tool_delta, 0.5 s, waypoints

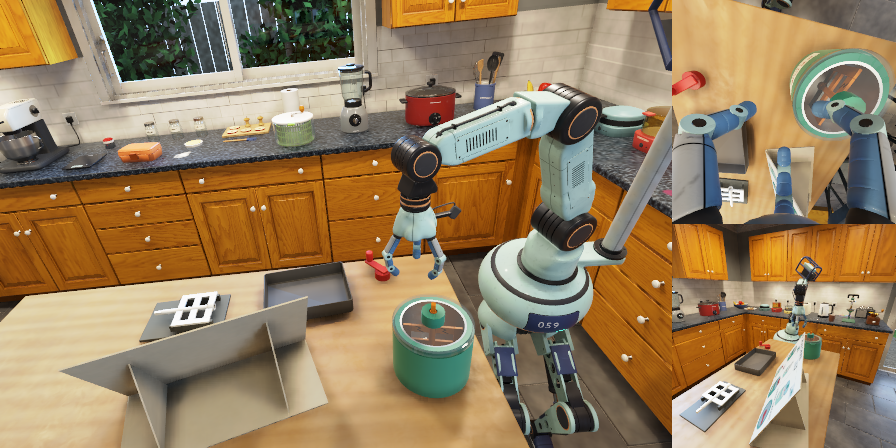R 127 525 688, 1 100 0, -27 1 -96, 71, tips 0 -44 147, 38 22 146, -38 22 146. Base. Camera 742, -5 51 86, 100 9 0

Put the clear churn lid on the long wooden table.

R543582492499500498501i500500500m500500500 B500499500
